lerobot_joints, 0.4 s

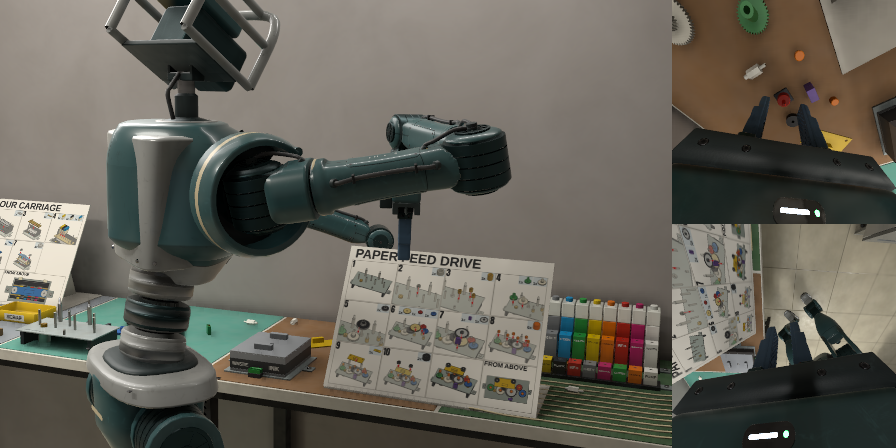R joints 104 41 -90 117 104 -93 -69, 377 -129 1115, -2 0 -100, -56 -83 1, 19. L joints 73 29 -95 55 85 -71 -69, 576 249 849, -1 0 -100, -99 11 1, 40. Torso joints 469. Base. Camera -477 -1322 1408, 51 85 -17, 86 -51 1
{"right_j1.pos": 104.0, "right_j2.pos": 40.6, "right_j3.pos": -90.5, "right_j4.pos": 116.8, "right_j5.pos": 104.2, "right_j6.pos": -93.1, "right_j7.pos": -69.2, "right_grip.pos": 17, "left_j1.pos": 72.9, "left_j2.pos": 28.7, "left_j3.pos": -95.3, "left_j4.pos": 54.5, "left_j5.pos": 85.5, "left_j6.pos": -70.8, "left_j7.pos": -68.9, "left_grip.pos": 36, "t1.pos": 468.7, "forward.pos": 0.0, "left.pos": 0.0, "turn_left.pos": 0.0}

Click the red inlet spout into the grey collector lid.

{"right_j1.pos": 103.9, "right_j2.pos": 40.6, "right_j3.pos": -90.5, "right_j4.pos": 116.7, "right_j5.pos": 104.2, "right_j6.pos": -93.1, "right_j7.pos": -69.2, "right_grip.pos": 17, "left_j1.pos": 72.1, "left_j2.pos": 28.3, "left_j3.pos": -95.3, "left_j4.pos": 53.8, "left_j5.pos": 85.1, "left_j6.pos": -70.0, "left_j7.pos": -69.0, "left_grip.pos": 29, "t1.pos": 468.7, "forward.pos": 0.1, "left.pos": -0.1, "turn_left.pos": 0.0}
